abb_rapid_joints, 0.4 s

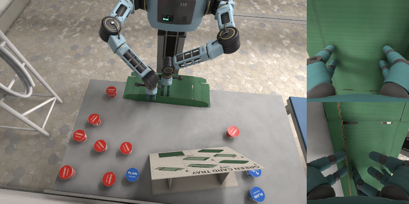R joints 92 20 -117 79 -67 74 52, 444 -90 894, -29 0 -96, -96 1 29, 40, tips 19 -29 113, 19 28 112, -19 27 112, -19 -29 113. L joints 92 9 -119 95 -88 62 85, 386 -11 867, -4 0 -100, 100 1 -4, 100, tips 19 60 131, 19 -57 132, -19 -57 132, -19 59 131. Torso joints 747. Base. Camera 1022 -24 1799, -49 -5 -87, -11 99 1
T_ROB_R: MoveAbsJ [92.2,19.9,-117.4,79.0,-67.4,74.4,51.8], vmax, fine, tool0;
T_ROB_R: g_MoveTo 40.4;
T_ROB_R: Set_thumb [18.6,-28.9,113.4];
T_ROB_R: Set_index [18.6,27.6,111.9];
T_ROB_R: Set_middle [-18.6,27.4,112.1];
T_ROB_R: Set_ring [-18.6,-28.6,112.7];
T_ROB_L: MoveAbsJ [92.3,8.7,-118.8,94.7,-87.6,61.6,84.8], vmax, fine, tool0;
T_ROB_L: g_MoveTo 100.2;
T_ROB_L: Set_thumb [18.7,59.8,130.6];
T_ROB_L: Set_index [18.6,-56.6,131.7];
T_ROB_L: Set_middle [-18.6,-56.6,131.6];
T_ROB_L: Set_ring [-18.6,59.2,130.5];
Set_torso [746.5];
Set_base [0.0,0.0,0.0];

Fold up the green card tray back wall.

T_ROB_R: MoveAbsJ [100.3,26.9,-119.7,97.5,-76.5,67.3,64.4], vmax, fine, tool0;
T_ROB_R: g_MoveTo 39.2;
T_ROB_R: Set_thumb [18.6,-28.6,112.6];
T_ROB_R: Set_index [18.6,28.6,112.4];
T_ROB_R: Set_middle [-18.6,28.9,112.6];
T_ROB_R: Set_ring [-18.6,-28.1,112.2];
T_ROB_L: MoveAbsJ [94.8,13.1,-119.5,98.7,-89.1,61.4,83.1], vmax, fine, tool0;
T_ROB_L: g_MoveTo 97.6;
T_ROB_L: Set_thumb [18.7,57.4,131.8];
T_ROB_L: Set_index [18.6,-56.7,131.9];
T_ROB_L: Set_middle [-18.6,-56.6,131.7];
T_ROB_L: Set_ring [-18.6,56.8,131.8];
Set_base [0.1,0.0,0.0];
